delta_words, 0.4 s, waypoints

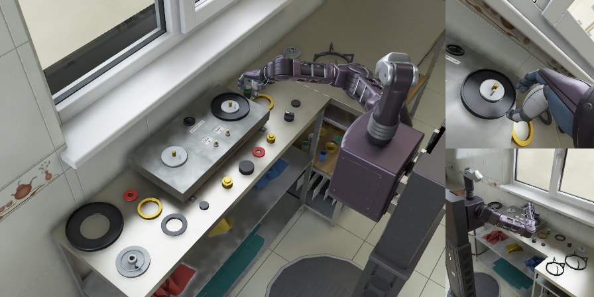R 90 1096 1269, -18 98 5, -65 -15 75, 46, tips 12 10 104, 20 68 105, 5 68 105, -9 34 54, -19 34 49. Base. Camera 1232, 0 74 67, 100 0 0

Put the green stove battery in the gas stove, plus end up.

R right 23 down 13 away 104 tipnear 11 cw 19 tipleft 7 open 1t500499500i500500500m500501500r500500501l500500500 B500500500
